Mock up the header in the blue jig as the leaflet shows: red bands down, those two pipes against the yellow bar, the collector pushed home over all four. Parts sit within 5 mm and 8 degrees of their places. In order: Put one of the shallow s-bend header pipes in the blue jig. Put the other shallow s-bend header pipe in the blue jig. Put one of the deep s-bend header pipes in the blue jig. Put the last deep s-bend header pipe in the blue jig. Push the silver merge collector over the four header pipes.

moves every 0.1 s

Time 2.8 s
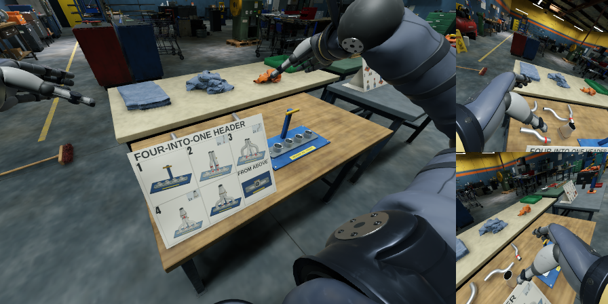C541 R538533375447566553564491576096t515488623i521606624m504606625r487607622l472604602e612545307 L423532337555550567571515431096t515512623i521394624m504394625r487393622l472396602e393586260 E468542

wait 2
Ri501500500r500489501l500498501
Ri502500500m501500500r500458494l502476507
Ri502500500m502500500r502437467l506446496
Rm502500500r503450448l507439468
Rl505462455
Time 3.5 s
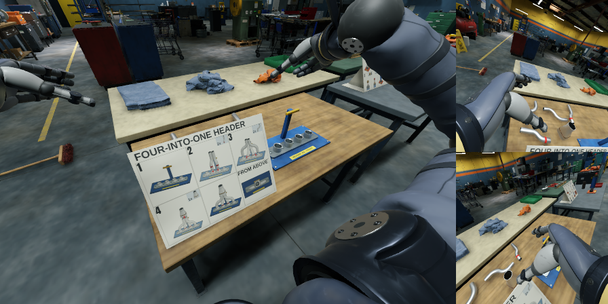C541 R537533375447566553564491576096t515488623i523605624m506606625r489543590l477549597e612545307 L423532337555550567571515431096t515512623i521394624m504394625r487393622l472396602e393586260 E468542

Rl501489465
Rl500500486
Rr500500495l501500495
Rl501501497 L493500495499501502500
Rr500501497l500501497 L483499488499502506500
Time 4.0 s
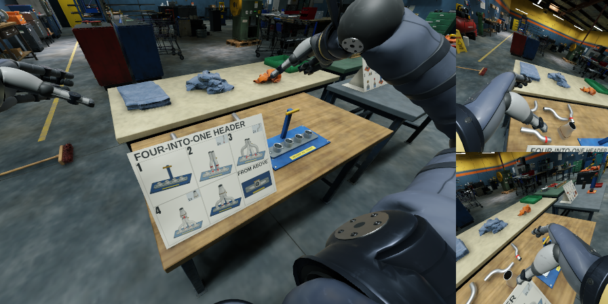C541 R538533375447566553564491576096t515488623i523606624m506606625r490540567l479538561e612545307 L422532336554551566570515430096t515512623i521394624m504394625r487393622l472396602e392585260 E468542

Rl500501499 L472498482498503510500
L466498477497504512500
L463498475497504513500
L462498474497504514500
L462498474497505514500
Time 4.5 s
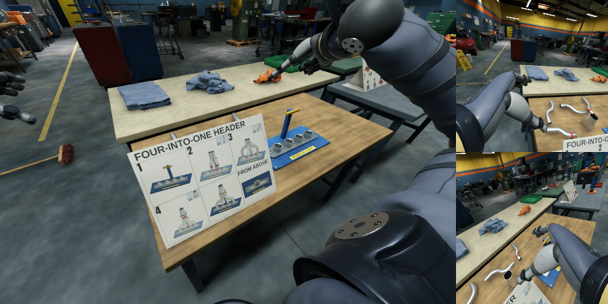C541 R538533375447566553564491576096t515488623i523606624m506606625r490541566l479539560e612545307 L403532324545566560560527425096t515512623i521394624m504394625r487393622l472396602e381582248 E468542

L462498475497505514500
L462498475497505514500
L461498474497504514500
L462498474497504514500
L464499475497504513500
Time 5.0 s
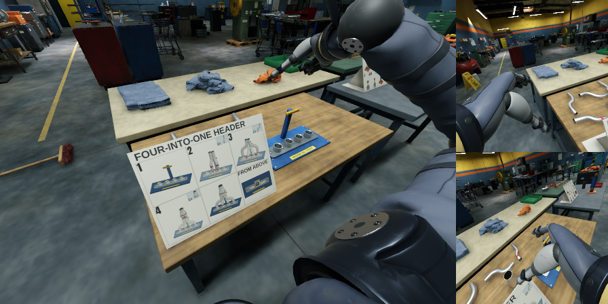C541 R538533375447566553564491576096t515488623i523606624m506606625r490541566l479539560e612545307 L383531311532578554546537419096t515512623i521394624m504394625r487393622l472396602e372577233 E468542

L467499477497504512500
L470499480498504511500
L473499482498503510500
L477499484498502509500
L485499489499502506500
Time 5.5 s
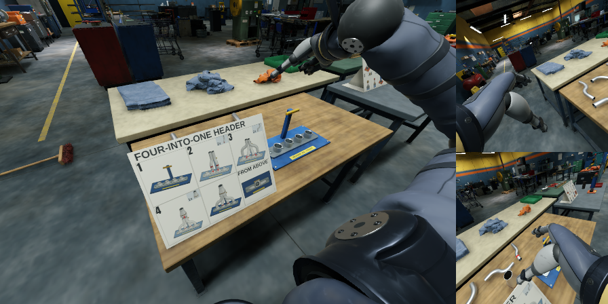C541 R538533375447566553564491576096t515488623i523606624m506606625r490541566l479539560e613545307 L364531299517586548531542415096t515512623i521394624m504394625r487393622l472396602e368573224 E468542

L494500496
hold
L500500501
hold
R500498499 L500498500
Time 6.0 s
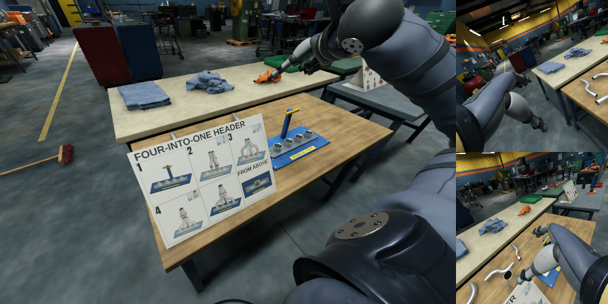C541 R538533375447566553564491576096t515488623i523606624m506606625r490541566l479539560e612545307 L363531298516586548529542414096t515512623i521394624m504394625r487393622l472396602e368573223 E468542

R500493499e500493500 L500493500e500493502
R500486500e500486501 L500486500e501486502
R500480500e500480501 L500480499e500480500
R500475500e500474498 L501476499e500476501
R500473500e501469496 L500473500e499474503
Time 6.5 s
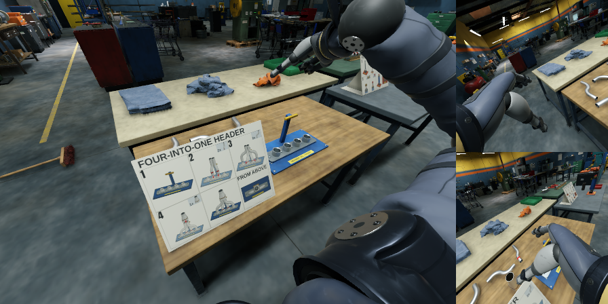C541 R537532375447566553564491576096t515488623i523606624m506606625r490541566l479539560e613543307 L363530298516586548529542414096t515512623i521394624m504394625r487393622l472396602e368572224 E468542

R500476500e501474497 L500476500e500476502
R500480500e500480500 L500480500e500479500
R500481500e500482501 L500481500e500480499
R500479500e500479500 L500479500e500478500
R500479499e500480501 L500479500e500478500
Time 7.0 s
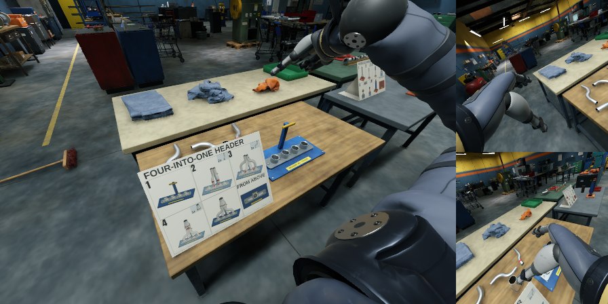C541 R538531375447566553564491576096t515488623i523606624m506606625r490541566l479539560e613542306 L363530298516586548529542414096t515512623i521394624m504394625r487393622l472396602e368572224 E468542

R500478499e500479500 L500478500e500478500
R500479500e500479500 L500479500e500479500
R500479500e500479500 L500479500e500479500
R500481500e500482501 L501480500e500480500
R500485500e499488504 L501484499e500483498
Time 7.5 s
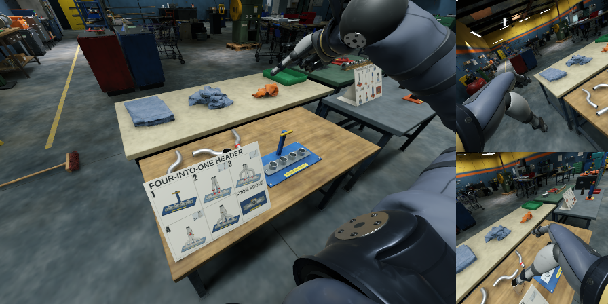C541 R538531375447566553564491576096t515488623i523606624m506606625r490541566l479539560e613542306 L363530298516586548529542414096t515512623i521394624m504394625r487393622l472396602e368572224 E468542

R500490500e499494504 L500491499e501490498
hold
hold
hold
hold
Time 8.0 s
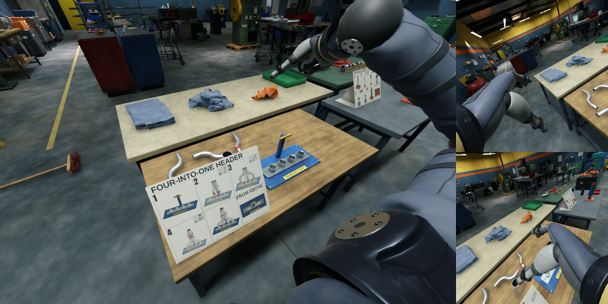C541 R538533375447566553564491576096t515488623i523606624m506606625r490541566l479539560e613545307 L363532298516586548529542414096t515512623i521394624m504394625r487393622l472396602e368573223 E468542

hold
B500500499
B500500494
R500500500 B500500485
B500500475
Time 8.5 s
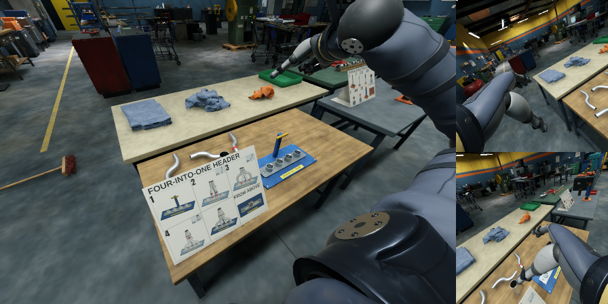C541 R538533375447566553564491576096t515488623i523606624m506606625r490541566l479539560e612545309 L363532298516586548529542414096t515512623i521394624m504394625r487393622l472396602e368573222 E468542

R502500500 L502499501 B500500467
L502499502 B500500459
B500500452
R501500500 B500500445
B500500439
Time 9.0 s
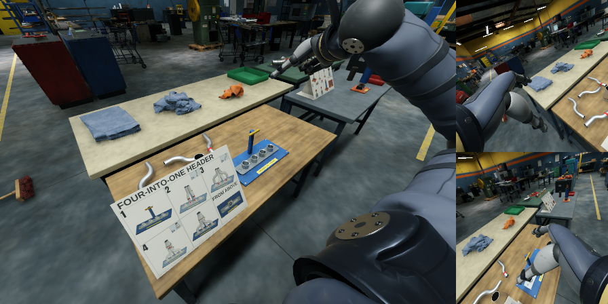C541 R538533375447566553564491576096t515488623i523606624m506606625r490541566l479539560e610546310 L363531298516586548529542414096t515512623i521394624m504394625r487393622l472396602e368573220 E468542

B500500434
B500500429
R501500499 L501499501 B500500425
B500500422
L501500500 B500500421
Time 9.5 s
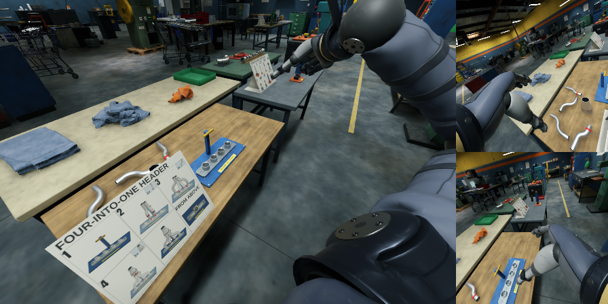C541 R538533374447566553564491576096t515488623i523606624m506606625r490541566l479539560e610546311 L363531299516586548529542414096t515512623i521394624m504394625r487393622l472396602e368573220 E468542

R501499500 B500500419
B500500419
B500500420
B500500422
B500500425
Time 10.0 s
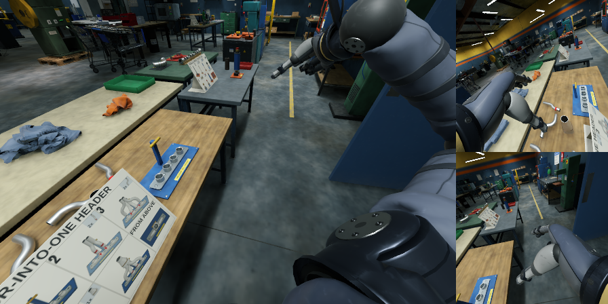C541 R538533374447566553564491576096t515488623i523606624m506606625r490541566l479539560e610547311 L363531299516586548529542414096t515512623i521394624m504394625r487393622l472396602e368573220 E468542

B500500429
B500500434
R499500499 B500500440
B500500446
L499500499 B500500452
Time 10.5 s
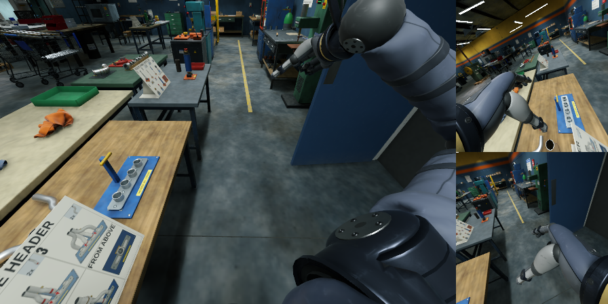C541 R538533374447566553564491576096t515488623i523606624m506606625r490541566l479539560e611546310 L363531299516586548529542414096t515512623i521394624m504394625r487393622l472396602e368573221 E468542

B500500460
R499500500 L499500499 B500500468
L499500498 B500500477
B500500485
R498499500 L499500498
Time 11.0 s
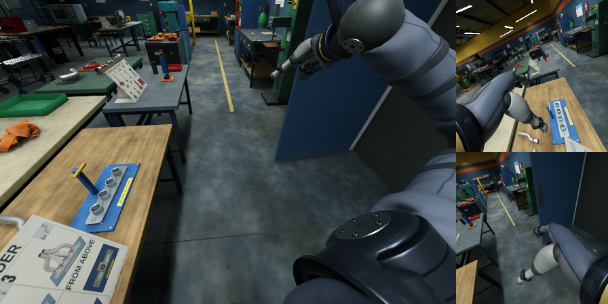C541 R538533375447566553564491576096t515488623i523606624m506606625r490541566l479539560e612546308 L363531298516586548529542414096t515512623i521394624m504394625r487393622l472396602e368573223 E468542

L499500499 B505500499
B515500501
B527500500
L497502506499500500500 B537500500
L497503506 B546500500
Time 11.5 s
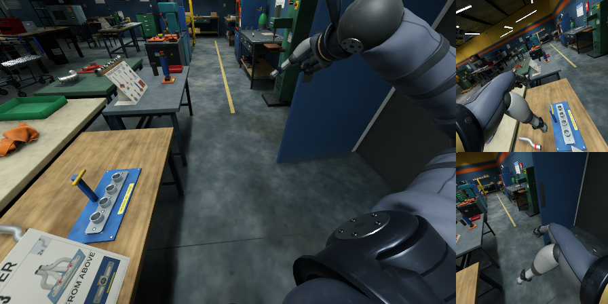C541 R537533375447566553564491576096t515488623i523606624m506606625r490541566l479539560e614545305 L363531298516586548529542414096t515512623i521394624m504394625r487393622l472396602e369573222 E468542

B554500500
B560500500
B563500500
B565500500
L500500501 B565500500
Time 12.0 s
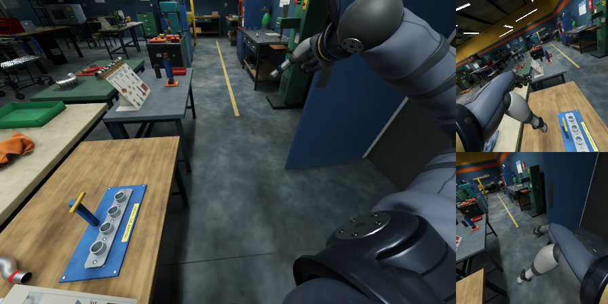C541 R537533375447566553564491576096t515488623i523606624m506606625r490541566l479539560e614545304 L363531298516586548529542414096t515512623i521394624m504394625r487393622l472396602e370573220 E468542

B562500500
B557500499
B550500499
R502499497 B541500500
B532500500
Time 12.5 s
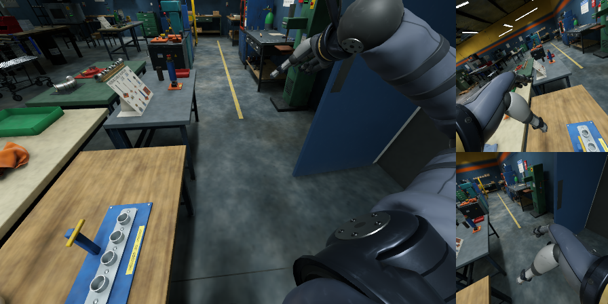C541 R538533375447567553564491576096t515488623i523606624m506606625r490541566l479539560e613545307 L363532298516587547529542414096t515512623i521394624m504394625r487393622l472396602e368573223 E468542

B521500500
B510500500
B502500503
B499500508
B499500514
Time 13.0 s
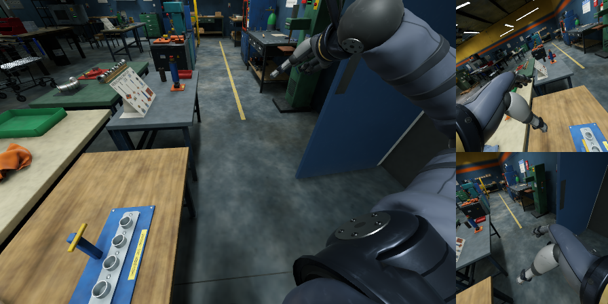C541 R538533375447566553564491576096t515488623i523606624m506606625r490541566l479539560e612545307 L363531298516586548529542414096t515512623i521394624m504394625r487393622l472396602e367573225 E468542

B500500521
R497501502 B500500528
L498501500 B500500534
B500500539
B500500544
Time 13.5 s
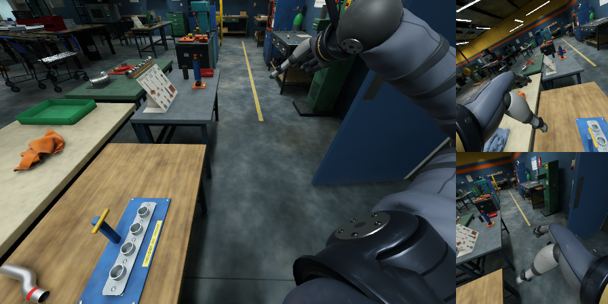C541 R537533375447566553564491576096t515488623i523606624m506606625r490541566l479539560e614544305 L363531298516587548529542414096t515512623i521394624m504394625r487393622l472396602e368573226 E468542

B500500550
R499500501 L499500500500499500500 B500500555
B500500560
B500500564
L500500498 B500500568
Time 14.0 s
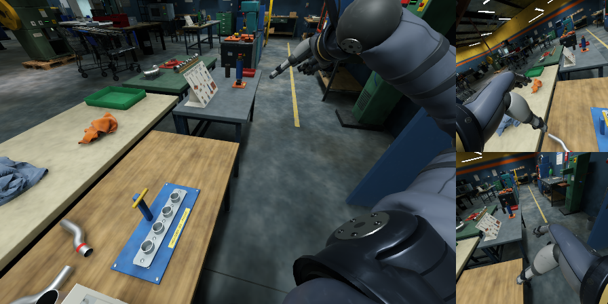C541 R537533375447566553564491576096t515488623i523606624m506606625r490541566l479539560e615544304 L362531298516587548530542414096t515512623i521394624m504394625r487393622l472396602e368573227 E468542

B500500572
B500500575
R499500500 B500500577
B500500579
B500500582
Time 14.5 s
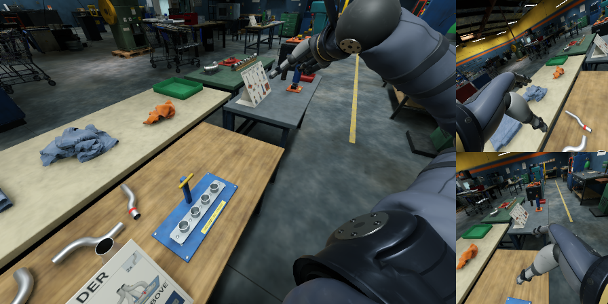C541 R537533375447566553564491576096t515488623i523606624m506606625r490541566l479539560e615543303 L362532298516587548530542414096t515512623i521394624m504394625r487393622l472396602e368573227 E468542

R500499499 B500500583
B500500584
B500500584
B500500584
B500500583
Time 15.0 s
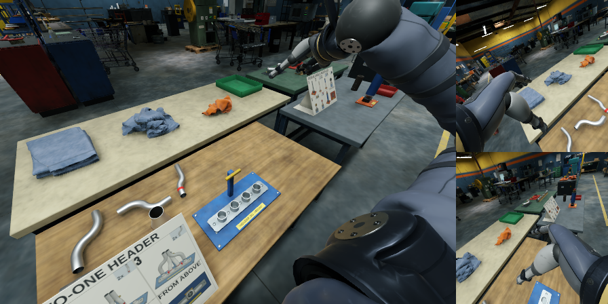C541 R537533375447566553564491576096t515488623i523606624m506606625r490541566l479539560e615543303 L362531298516586548530542414096t515512623i521394624m504394625r487393622l472396602e368573227 E468542

B500500582
B500500580
B500500578
B500500575
B500500572
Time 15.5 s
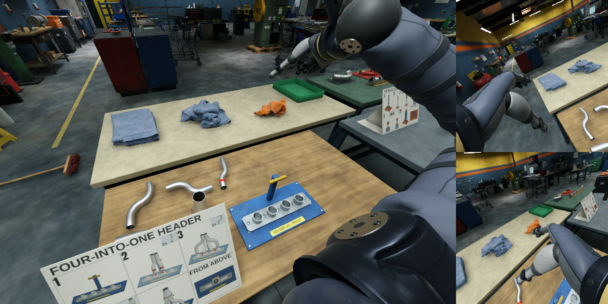C541 R537533375447566553564491576096t515488623i523606624m506606625r490541566l479539560e615543304 L362531298516586548530542414096t515512623i521394624m504394625r487393622l472396602e368573227 E468542

B500500569
B500500565
R501500499 B500500560
B500500555
R501500500 B500500550
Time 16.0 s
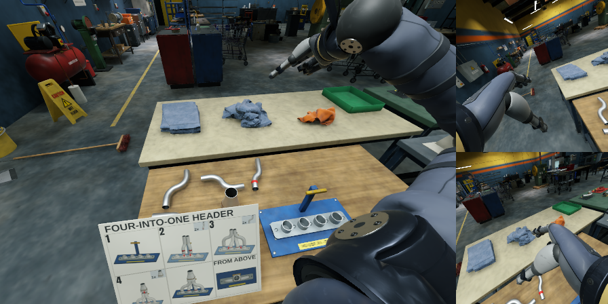C541 R537533375447566553564491576096t515488623i523606624m506606625r490541566l479539560e614543305 L362531298516586548530542414096t515512623i521394624m504394625r487393622l472396602e368573226 E468542

B500500544
R501500500 L501500501 B500500539
B500500534
B500500528
R501500500 B500500521
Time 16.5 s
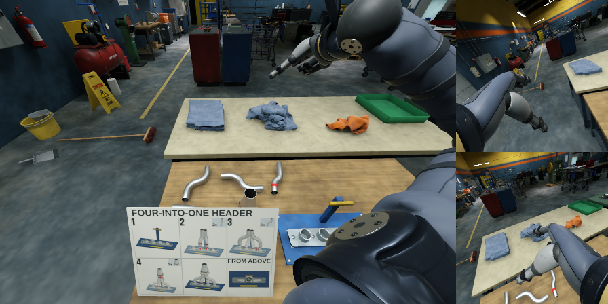C541 R537533375447566553564491576096t515488623i523606624m506606625r490541566l479539560e613544306 L363532298516586548530542414096t515512623i521394624m504394625r487393622l472396602e368573224 E468542

L501499500 B500500514
R502500500 L501499501500501500500 B500500508
hold
hold
hold
hold
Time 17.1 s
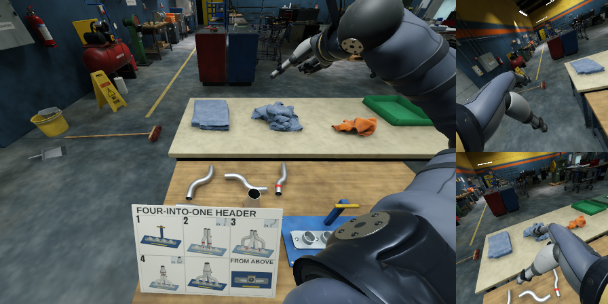C541 R538533375447566553564491576096t515488623i523606624m506606625r490541566l479539560e612545307 L363531298516586548529542414096t515512623i521394624m504394625r487393622l472396602e368573223 E468542

hold
R500501500
R500503501499499499500
R501506503498498498500
R501510504496497496500
R501514505495496495500
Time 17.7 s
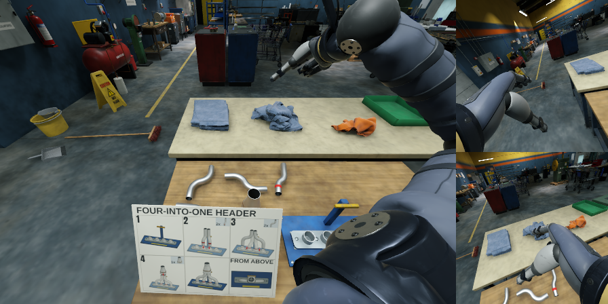C541 R538536376448570549562491578096t515488623i523606624m506606625r490541566l479539560e612547308 L363531298516586548529542414096t515512623i521394624m504394625r487393622l472396602e368573223 E468542

R501518507494494494500
R500522508493492493500
R499526508492490491500
R498529508492489490500e497515507
R496532507491487490500e495516508 L500500499e500500499
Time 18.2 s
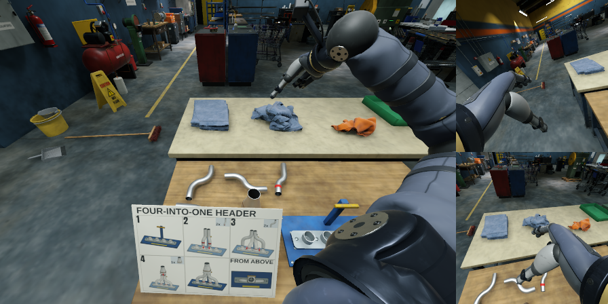C541 R538550379453583530547495588096t515488623i523606624m506606625r490541566l479539560e611554311 L363532298516586548529542414096t515512623i521394624m504394625r487393622l472396602e368573223 E468542

R494536507490484490500e493517509
R492538506490482490500e493520509
R491541505490479489500e488523512
R488543503491476489500e488524511
R485545501491474489500e484523513
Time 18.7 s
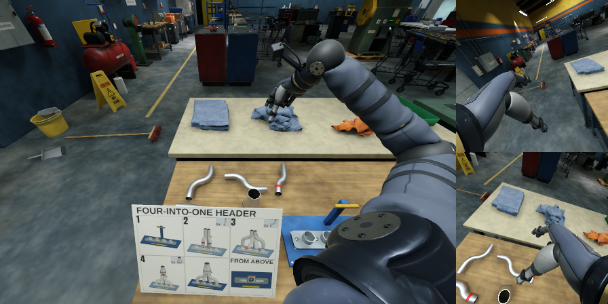C541 R534569381464593501516505599096t515488623i523606624m506606625r490541566l479539560e605565317 L363531298516586548529542414096t515512623i521394624m504394625r487393622l472396602e368573223 E468542

R483545498491472490500e484524512 L500500500
R479545497492470491500e482523512
R477545495493468492500
R475544493495466493500
R472544490496464495500e477519512 L500500500
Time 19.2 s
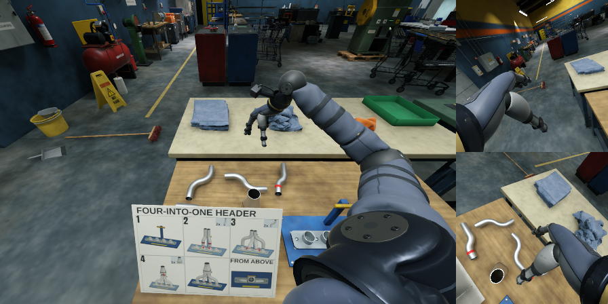C541 R523597377492595470457524587096t515488623i523606624m506606625r490541566l479539560e594578324 L363532298516586548529542414096t515512623i521394624m504394625r487393622l472396602e368573223 E468542

R470543488496462496500e476517512
R469540487497462498500e473516512
R468539486498461499500e471516511
R468537485499461500500e471514510
R467535484500461502500e470512510
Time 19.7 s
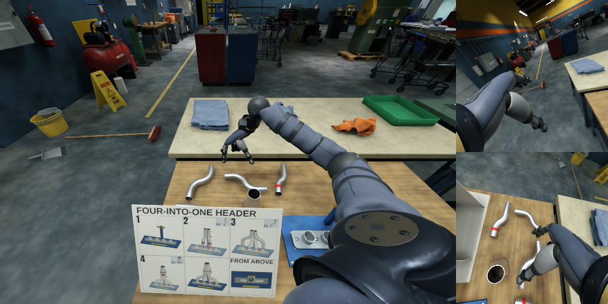C541 R507619370520593469411530534096t515488623i523606624m506606625r490541567l479539560e579587331 L363531298516586548529542414096t515512623i521394624m504394625r487393622l472396602e368573223 E468542

R467532484501462503500e469511509
R467530483501463504500e469509508
R468528483501463505500e470507507
R469525483501464506500e470505506
R471523483501466506500e471504505
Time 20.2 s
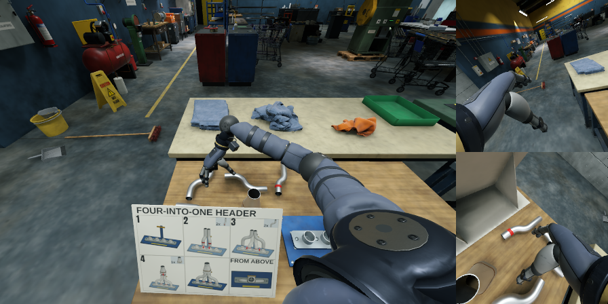C541 R489635362528595489408523467096t515488623i523606624m506606625r490541567l479539560e562591336 L363531298516586548529542414096t515512623i521394624m504394625r487393622l472396602e368573223 E468542

R472521484502468506500e472503504
R474519485502470507500e473502503
R476516486501472507500e475501502
R478515486501474506500e476500502
R480513488501476506500e478499502
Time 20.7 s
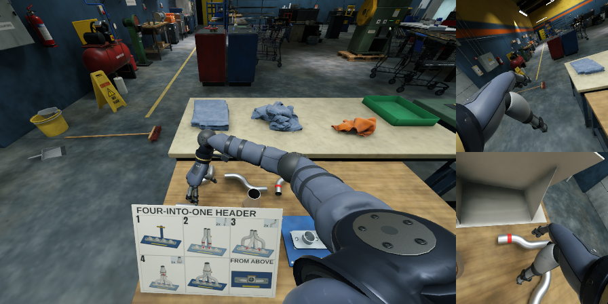C541 R474646355518598505438515423096t515488623i523606624m506606625r490541567l479539560e547592338 L363531298516586548529542414096t515512623i521394624m504394625r487393622l472396602e368573223 E468542

R482511489501479506500e481499501
R484509490501481505500e483498500
R487508491501483504500e484498500
R489506493501486504500e487499500
R491505495501489503500e490499499
